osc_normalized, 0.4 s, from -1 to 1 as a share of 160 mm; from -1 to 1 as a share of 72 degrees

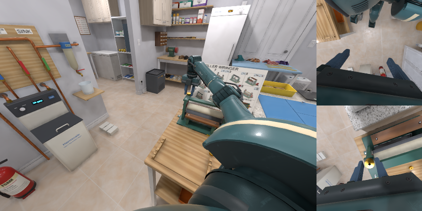R 471 -620 200, 0 0 -100, -97 -25 0, 34. L 260 124 447, 0 0 -100, 0 100 0, 110. Base. Head -39 34. Camera 98 -55 542, 64 -51 -57, -62 -78 0

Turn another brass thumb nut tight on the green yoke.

[-0.001, 0.002, 0.002, 0.000, 0.002, 0.655, 0.39, 0.000, 0.000, 0.000, 0.000, 0.000, 0.000, -1.00, 0.000, 0.000, 0.000, 0.000, 0.000]
